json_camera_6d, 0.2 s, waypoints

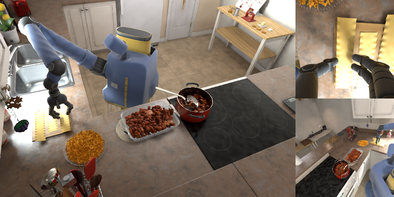R -557 100 1336, -4 70 71, -93 23 -28, 38, tips 0 -30 176, 15 31 178, -15 30 178. Base. Camera 1093, 4 -70 -71
{"arm": {"position": [-0.557, 0.100, 1.336], "rotation": [0.356, 0.676, -0.645, -0.933, 0.225, -0.279], "gripper": 0.038, "thumb": [0.000, -0.030, 0.176], "index": [0.015, 0.031, 0.178], "middle": [-0.015, 0.030, 0.178]}, "base": [0.000, 0.000, 0.000]}

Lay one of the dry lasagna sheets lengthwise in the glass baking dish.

{"arm": {"position": [-0.557, 0.103, 1.339], "rotation": [0.356, 0.676, -0.645, -0.934, 0.226, -0.279], "gripper": 0.059, "thumb": [0.000, -0.043, 0.177], "index": [0.015, 0.042, 0.179], "middle": [-0.015, 0.042, 0.179]}, "base": [0.000, 0.000, 0.000]}
